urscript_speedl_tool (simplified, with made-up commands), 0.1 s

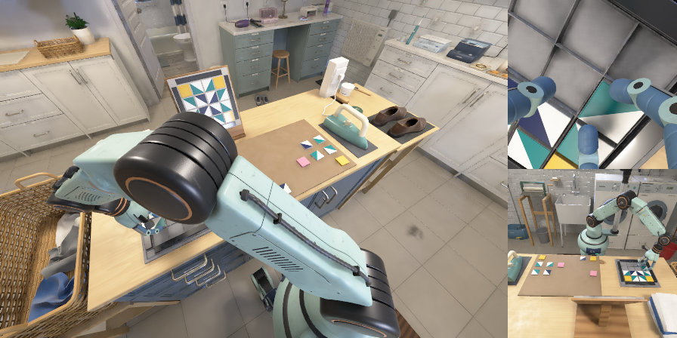R -323 566 216, 22 97 13, -85 26 -46, 47, tips 0 -41 147, 26 10 149, -24 10 149. Base. Camera 601, 0 79 61, 100 0 0

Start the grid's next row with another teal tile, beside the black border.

speedl(in_tool([0.000, -0.002, -0.008, 0.00, 0.00, 0.00]), a=5)
rq_move(157)
set_thumb([0.000, -0.030, 0.000])
set_index([0.021, 0.019, 0.001])
set_middle([-0.020, 0.010, 0.001])
set_base([0.000, 0.000, 0.00])
